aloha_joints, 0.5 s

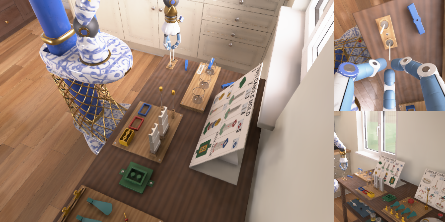R joints -32 19 6 117 -3 44 78, 376 237 137, 0 0 -100, 78 -63 0, 9, tips 0 -14 145, 10 6 145, -10 6 145. Torso joints 511. Base. Camera 847 -653 849, -30 55 -78, 88 48 0
[-0.559, 0.337, 0.097, 2.041, -0.045, 0.771, 1.363, 0.06, 0.000, -0.014, 0.145, 0.010, 0.006, 0.145, -0.010, 0.006, 0.145, 0.511, 0.000, 0.000, 0.000]

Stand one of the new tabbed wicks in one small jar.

[-0.552, 0.387, 0.096, 2.058, -0.041, 0.703, 1.352, 0.11, 0.000, -0.016, 0.147, 0.014, 0.008, 0.147, -0.014, 0.008, 0.147, 0.511, 0.000, 0.000, 0.000]
